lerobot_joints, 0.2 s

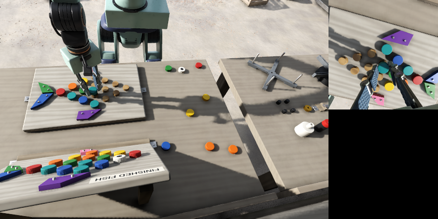R joints 47 32 27 123 -28 31 -33, 391 -159 65, 0 1 -100, 55 -83 -1, 30. Torso joints 349. Base. Camera 868 -23 639, -53 18 -83, 14 98 13
{"j1.pos": 47.5, "j2.pos": 32.4, "j3.pos": 27.3, "j4.pos": 123.4, "j5.pos": -28.0, "j6.pos": 30.6, "j7.pos": -32.8, "grip.pos": 22, "t1.pos": 349.4, "forward.pos": 0.0, "left.pos": 0.0, "turn_left.pos": 0.0}

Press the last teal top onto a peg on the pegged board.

{"j1.pos": 46.2, "j2.pos": 33.6, "j3.pos": 26.4, "j4.pos": 123.0, "j5.pos": -28.7, "j6.pos": 29.9, "j7.pos": -31.7, "grip.pos": 0, "t1.pos": 349.4, "forward.pos": -0.1, "left.pos": 0.1, "turn_left.pos": 0.0}
